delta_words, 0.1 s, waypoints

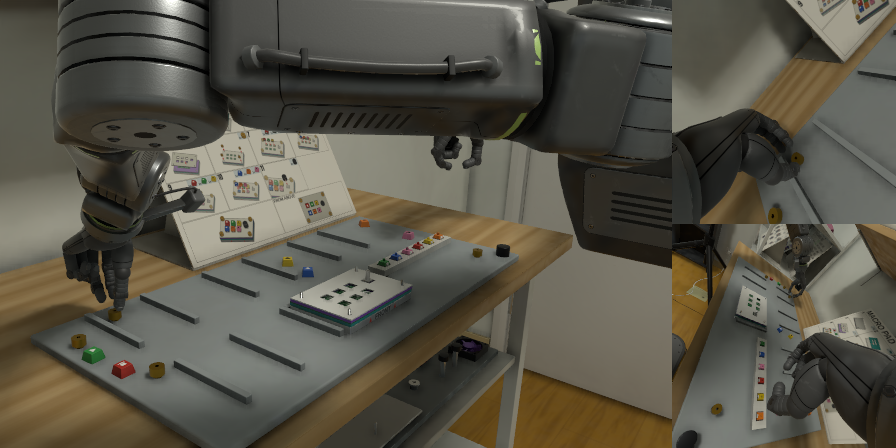R 196 208 967, 0 100 0, -92 0 -38, 11, tips 15 23 90, 14 56 91, 6 36 62, -8 34 55, -18 33 50. L -263 317 698, 0 100 0, 68 0 -74, 21, tips 13 -23 104, 20 -56 105, 5 -56 105, -8 -34 55, -18 -33 50. Base. Camera 361, 1 30 95, 100 -3 0

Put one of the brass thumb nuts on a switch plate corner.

R away 1 tipaway 0t500500500i500501500m500500500l500500500 L right 1 down 19 away 2 tipaway 0 close 1t499500500i500500500m500500500r501500500l501500500 B501501499
